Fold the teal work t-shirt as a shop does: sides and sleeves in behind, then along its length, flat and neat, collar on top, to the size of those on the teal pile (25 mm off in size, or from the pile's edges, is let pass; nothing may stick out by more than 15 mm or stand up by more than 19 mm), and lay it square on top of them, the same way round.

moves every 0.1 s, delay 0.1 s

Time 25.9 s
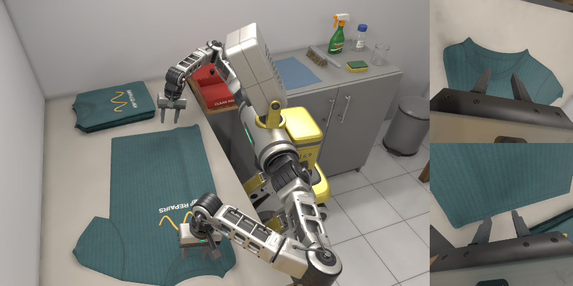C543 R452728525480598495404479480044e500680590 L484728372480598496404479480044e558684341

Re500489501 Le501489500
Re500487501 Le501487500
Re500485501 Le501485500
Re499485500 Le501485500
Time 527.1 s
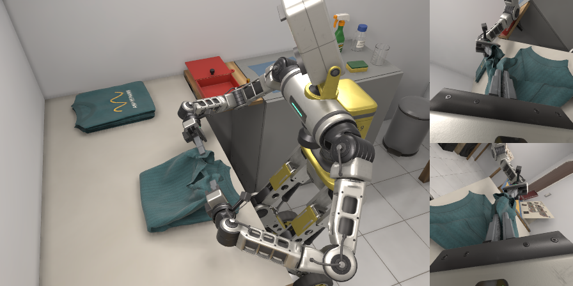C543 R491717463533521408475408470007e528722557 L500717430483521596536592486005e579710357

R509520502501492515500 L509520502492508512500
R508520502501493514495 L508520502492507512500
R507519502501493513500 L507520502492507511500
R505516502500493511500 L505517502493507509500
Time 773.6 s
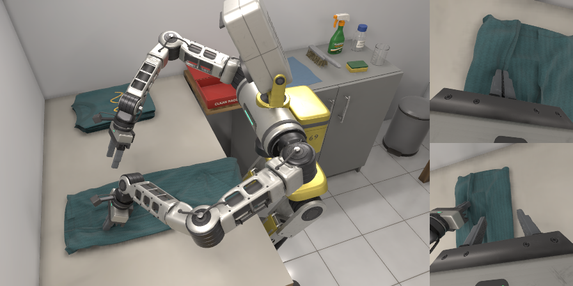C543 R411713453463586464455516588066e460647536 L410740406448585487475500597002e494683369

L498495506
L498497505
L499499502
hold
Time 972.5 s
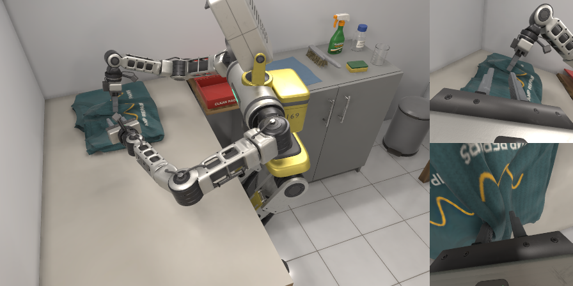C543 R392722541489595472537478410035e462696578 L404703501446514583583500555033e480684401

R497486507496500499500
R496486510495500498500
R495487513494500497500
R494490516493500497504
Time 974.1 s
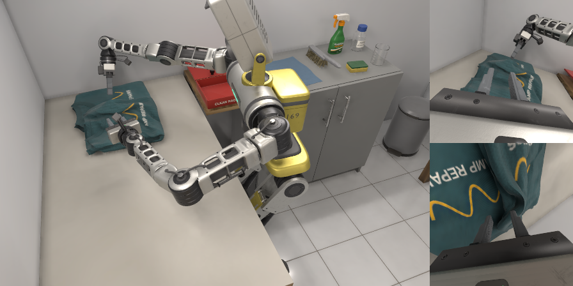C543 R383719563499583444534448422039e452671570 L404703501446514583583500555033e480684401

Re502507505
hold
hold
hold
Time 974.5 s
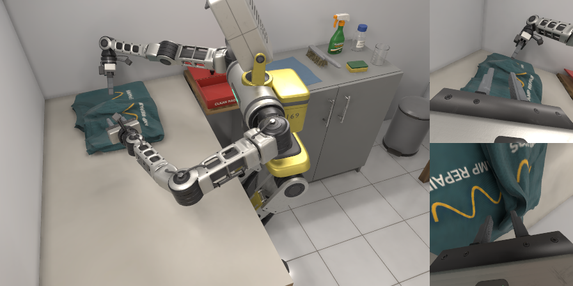C543 R384719564499583445533448421039e452672571 L404703501446514583583500555033e480684401

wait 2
R499502499501500500503e504508505
R499503497502500501507e506518508
R501505495503500501500
R504506492505500502504
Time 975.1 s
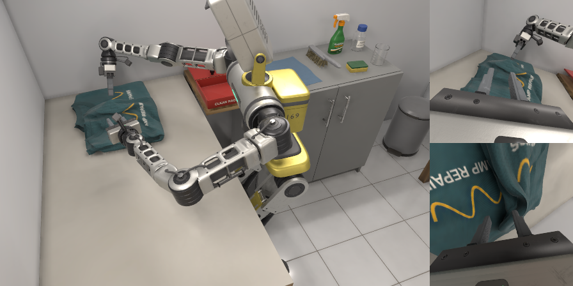C543 R384720563499584446534450420046e454679574 L404703501446514583583500555033e480684401

R505507490506500502500
R505506490505500502500
R503504492504500502500
R502503495503500501500
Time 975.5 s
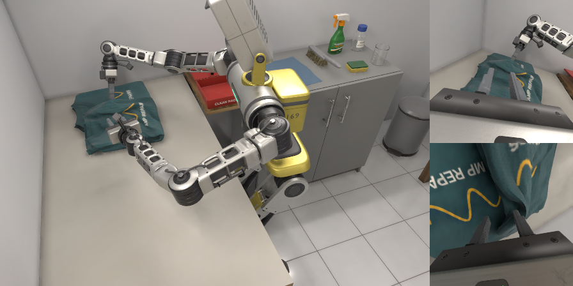C543 R386723559496589454535458416050e459688578 L404703501446514583583500555033e480684401

hold
R500500499500500500503
R500499500500500500503
hold
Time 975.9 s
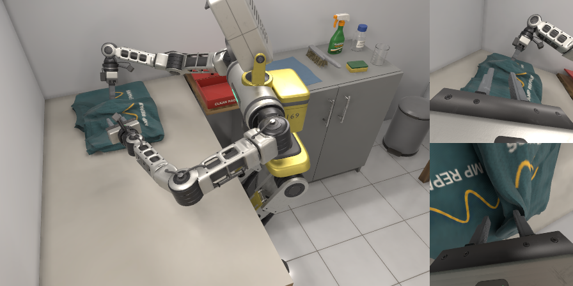C543 R386723558496589456535460415053e459689578 L404703501446514583583500555033e480684401

R500500500
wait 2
R500500499
R500501499501500501500
R501502497502500501500
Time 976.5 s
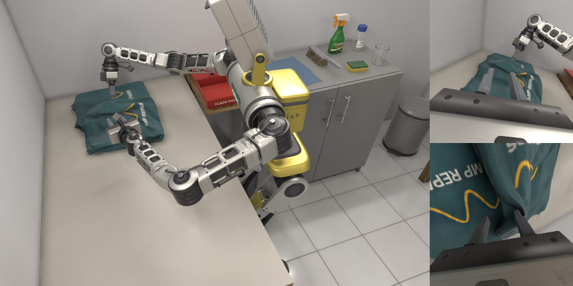C543 R386724558495590456535461415053e459690578 L404703501446514583583500555033e480684401

R502502496503500501500
R502503495504500501500
R502504495505500502503
R502504494507500503500
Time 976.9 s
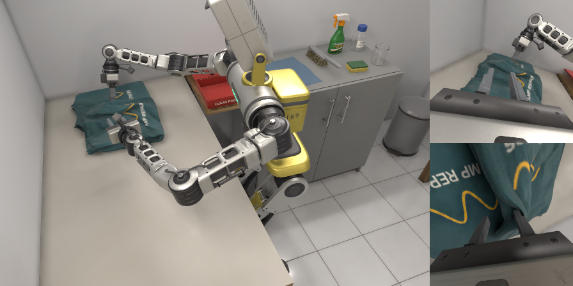C543 R387725556493592462536467413056e461692579 L404703501446514583583500555033e480684401

R502505494508500503500
R502505495508500503500
R502506496508500502500
R501506497508500503500
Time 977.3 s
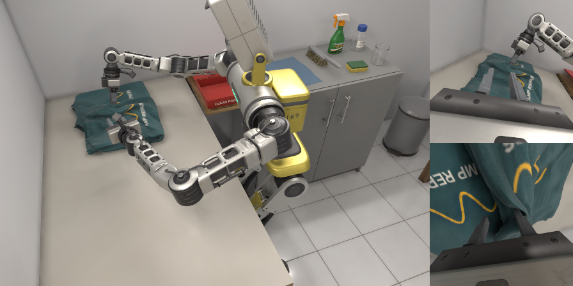C543 R388727553489596474537479409056e462695579 L404703501446514583583500555033e480684401

R501508497507500503500
R501509498507500502500
R500508499506500502500
R500508500504500502500
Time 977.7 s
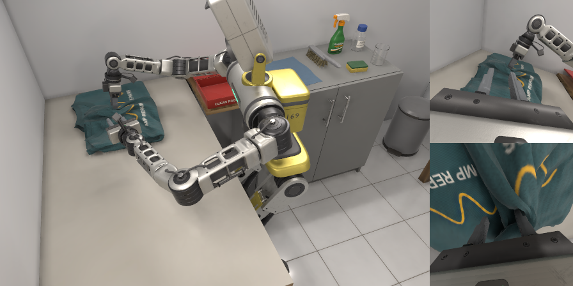C543 R388730552485598484538490408056e463697579 L404703501446514583583500555033e480684401

R500507501502500501500
R500505501502500500500
R500505500501500500497
R500505500
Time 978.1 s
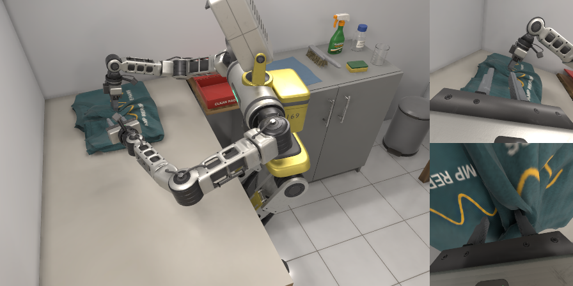C543 R388731552484598485538492408054e463697580 L404703501446514583583500555033e480684401

R501506499501500499494
R501506499501500499500
R501505499501500500495
R501505498500500500500
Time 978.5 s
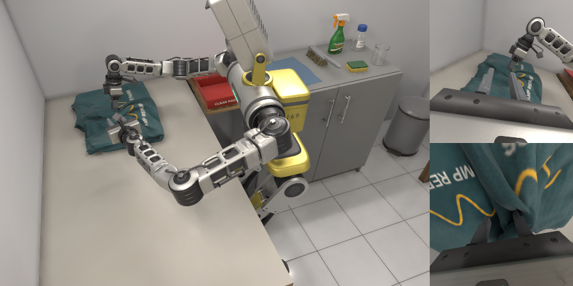C543 R388732551484598485538492408043e463698579 L404703501446514583583500555033e480684401

R501505498500500499495
R501505497
R501505497500500499495
R501505497
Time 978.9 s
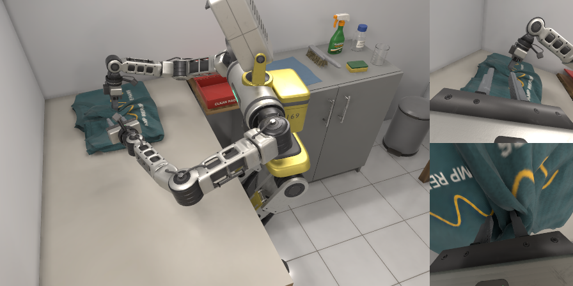C543 R389732550485598484538490408033e463698579 L404703501446514583583500555033e480684401

R501505498499500499500
R501505497
hold
hold
R501504498498500499500
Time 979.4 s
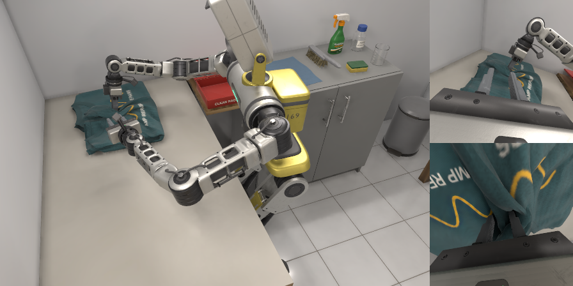C543 R389732550486597483538489408033e463698579 L404703501446514583583500555033e480684401

R501504498495500498500
R500504499493500497500
R500503498493499497496
R501502497495499498500
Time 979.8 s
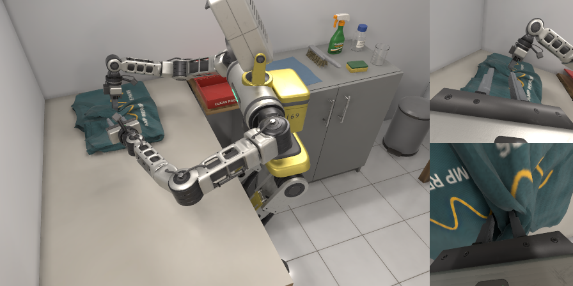C543 R389732550488596475537481409031e463698579 L404703501446514583583500555033e480684401

R501502498497500499496
R501502498497500499500
R501502497497500498495
R501502497496500498500
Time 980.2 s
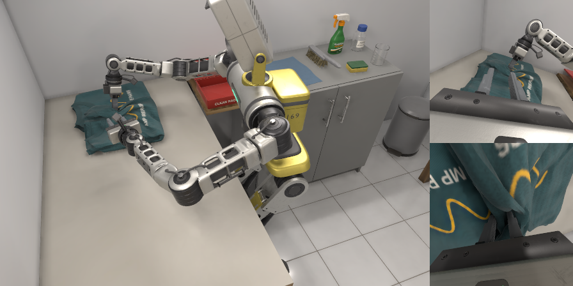C543 R389732549490595470537475411020e463698579 L404703501446514583583500555033e480684401

R501501497496500499500
hold
hold
hold
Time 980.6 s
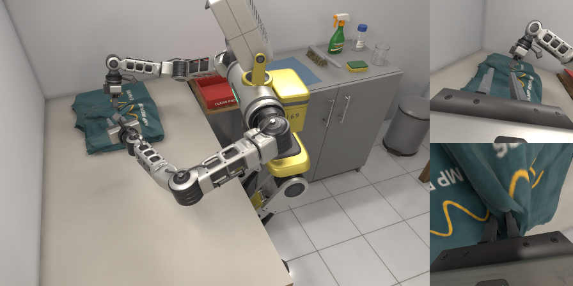C543 R389732548491594466537471411020e463698579 L404703501446514583583500555033e480684401

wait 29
R500502499500500499497
R500502499499500499500
R500502499498500499497
R500502499
R500501498499500500493
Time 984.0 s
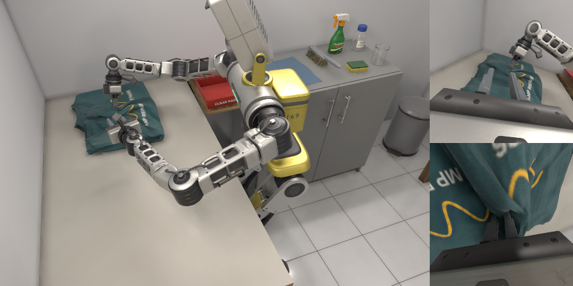C543 R389732548492593465536469412014e463698578 L404703501446514583583500555033e480684401

R500501498499500500493
hold
R501502499499499499500
hold
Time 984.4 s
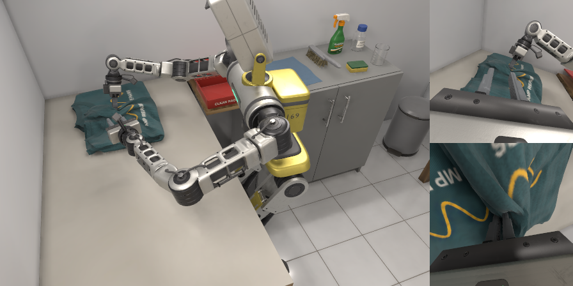C543 R389732548492593464536469412007e463698578 L404703501446514583583500555033e480684401

R500501499
R500500499500500500500
R500501499
hold
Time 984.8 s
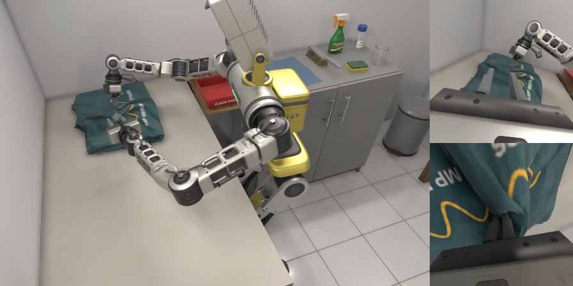C543 R389732548492593463536468412007e463698578 L404703501446514583583500555033e480684401

hold
R500501499
R500500500
R500498500499500500500
R499497501498500499500
R498497503
R497496505498500499500
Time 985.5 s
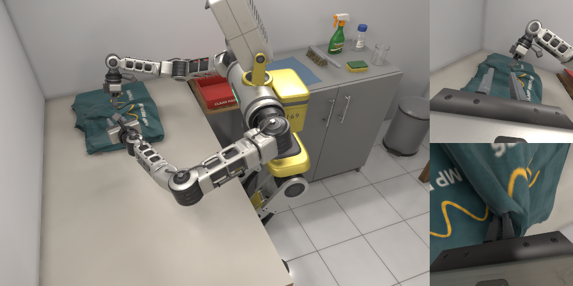C543 R389731549493592462536466413007e462697578 L404703501446514583583500555033e480684401

R497496507
R497497508499500500500
R496498509499500500500
R496498509499500500500
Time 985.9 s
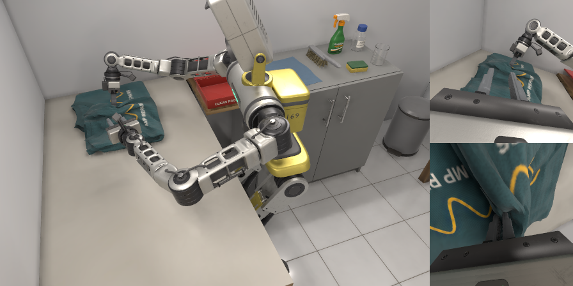C543 R388730552494591460536464414007e461695578 L404703501446514583583500555033e480684401

R496499509
R496499509
R496499508500500500500
R497500507
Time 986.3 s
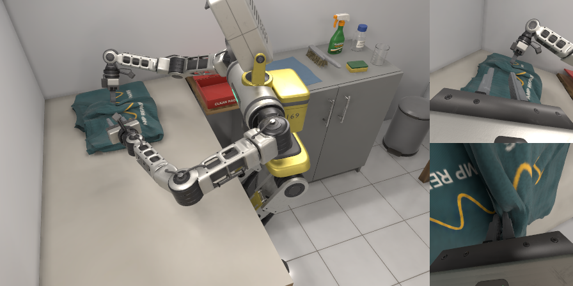C543 R386729555494591459536464414007e460693577 L404703501446514583583500555033e480684401

R498500506
R498500505
R498500504
R499500502
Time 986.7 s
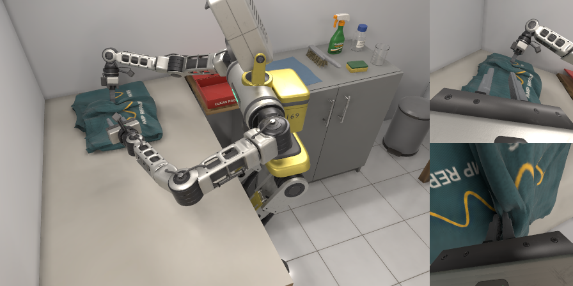C543 R385729558494591459536463414007e459691577 L404703501446514583583500555033e480684401

hold
hold
R500500501
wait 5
R499499501
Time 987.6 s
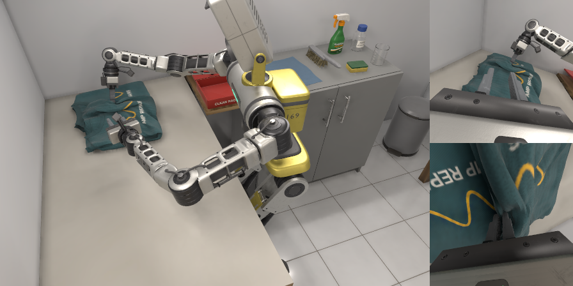C543 R385729558494591459536463414007e459691577 L404703501446514583583500555033e480684401

R498499503
R498498505501500501500
R497497508503500501500
R496497510503500501500
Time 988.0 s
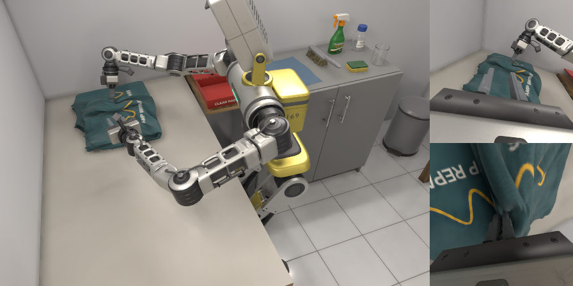C543 R384728561493592461536465413007e459690577 L404703501446514583583500555033e480684401

R495497510503500501500
R496497510503500501500
R496498508503500501500
R497499507503500501500
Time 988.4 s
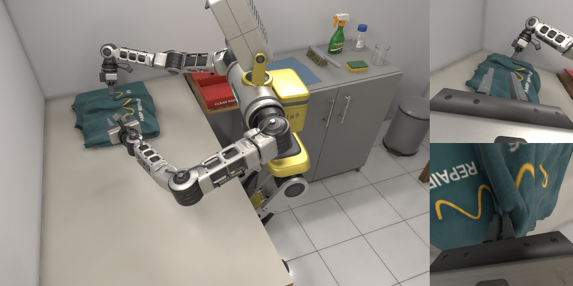C543 R382727565492593465537470412007e458687577 L404703501446514583583500555033e480684401

R498499504
hold
hold
hold
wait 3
